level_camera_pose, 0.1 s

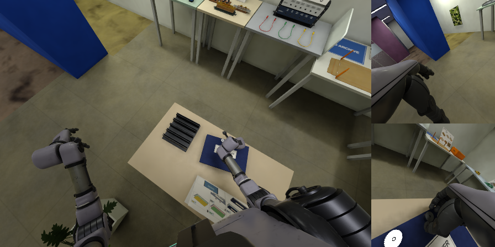R 359 930 203, 0 100 1, 96 0 28, 32, tips 15 23 124, 22 70 126, 5 71 125, -11 40 66, -27 38 60. L -555 654 168, 0 99 15, 70 11 -70, 96, tips 15 12 123, 26 -105 124, 5 -106 125, -16 -106 122, -40 -102 103. Base. Camera 1766, 0 93 36, 100 0 0
R590732301500600501596500528032t500500500i500500500m500500500r500500500l500500500 L361664292500599515570511430096t500500500i500500500m500500500r500500500l500500500 B500500500

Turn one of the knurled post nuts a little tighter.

R590734301500600501596500528024t500504500i499493500m500495500
